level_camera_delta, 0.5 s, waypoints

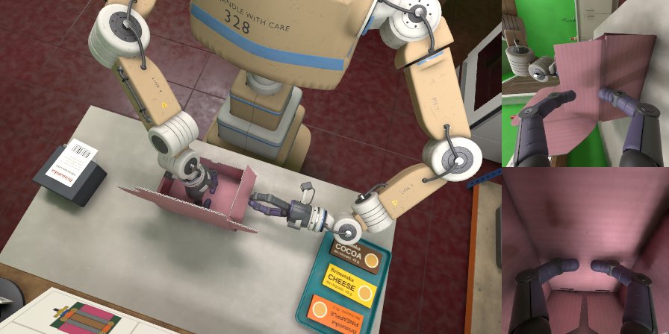R -55 856 236, 25 96 -8, 29 1 96, 15, tips 0 -17 127, 0 15 127. L 47 751 203, -95 7 29, 7 100 -2, 33, tips 0 28 136, 0 -21 135. Base. Camera 854, 6 93 36, 100 -6 0

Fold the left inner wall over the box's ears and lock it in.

R500506502501500500509t500497504i500504503 L495505500500500500527t500513496i500486500 B500500500
